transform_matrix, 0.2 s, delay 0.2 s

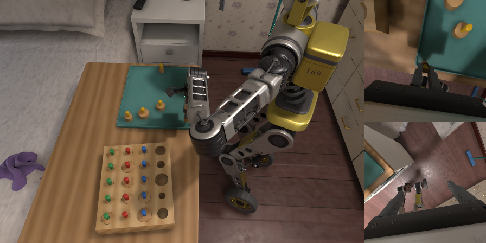R 380 -270 250, 0 0 -100, 0 -100 0, 110. L 308 278 72, 14 6 -99, 41 -91 0, 14. Base. Camera 13 878 923, 28 -53 -80, -89 -46 -1
right matrix: 1.000 -0.001 0.000 0.380 -0.001 -1.000 0.000 -0.270 0.000 0.000 -1.000 0.250; gripper: 0.110
left matrix: 0.900 0.413 0.138 0.308 0.408 -0.911 0.061 0.278 0.151 0.002 -0.989 0.072; gripper: 0.014
base: 0.000 0.000 0.000

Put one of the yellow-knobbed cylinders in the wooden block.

right matrix: 1.000 -0.001 0.001 0.379 -0.001 -1.000 0.000 -0.270 0.001 0.000 -1.000 0.250
left matrix: 0.805 0.580 0.125 0.291 0.574 -0.815 0.084 0.349 0.151 0.004 -0.989 0.124; gripper: 0.000
